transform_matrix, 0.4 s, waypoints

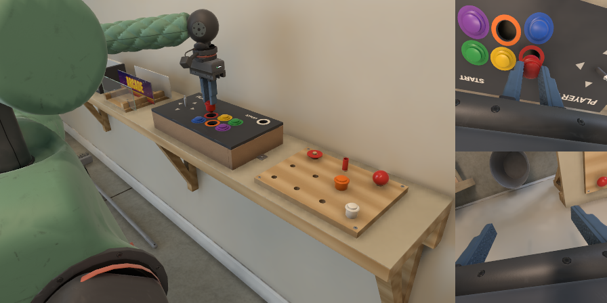R 657 -339 320, 0 0 -100, 0 100 0, 110. L 591 412 123, 0 0 -100, -7 100 0, 23. Camera 60 -426 491, 50 72 -49, 80 -60 -7
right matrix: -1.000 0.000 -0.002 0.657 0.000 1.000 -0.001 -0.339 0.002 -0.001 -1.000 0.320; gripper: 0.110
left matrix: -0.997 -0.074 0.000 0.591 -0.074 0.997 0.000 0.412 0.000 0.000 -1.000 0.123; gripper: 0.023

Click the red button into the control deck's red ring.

right matrix: -1.000 0.000 -0.001 0.657 0.000 1.000 -0.001 -0.339 0.001 -0.001 -1.000 0.320
left matrix: -0.997 -0.074 -0.001 0.590 -0.074 0.997 0.001 0.412 0.001 0.001 -1.000 0.097; gripper: 0.014
